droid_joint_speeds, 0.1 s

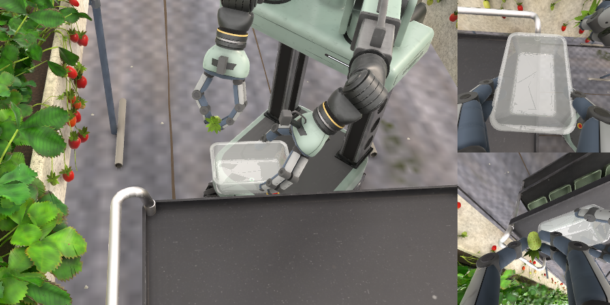R joints -26 109 214 -2 -83 -85, 688 134 1051, 40 16 -90, -36 93 0, 14, tips 0 -16 145, 12 15 146, -12 16 147. L joints 21 102 148 36 -84 26, 681 259 998, 46 -45 -77, -70 -71 0, 94, tips 0 57 146, 12 -55 147, -12 -53 147. Torso joints 557. Camera 1291 592 1786, -55 -38 -74, -62 78 6

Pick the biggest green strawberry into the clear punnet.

[-0.01, -0.06, 0.081, 0.31, 0.07, -0.64, 1.00, 0.000, 0.000, 0.000, 0.000, 0.000, 0.000, 0.000, 0.000, 0.000, 0.00, 0.00, 0.000, 0.00, 0.00, 0.00, 0.37, 0.000, 0.000, 0.000, 0.000, 0.000, 0.000, 0.000, 0.000, 0.000, 0.000]
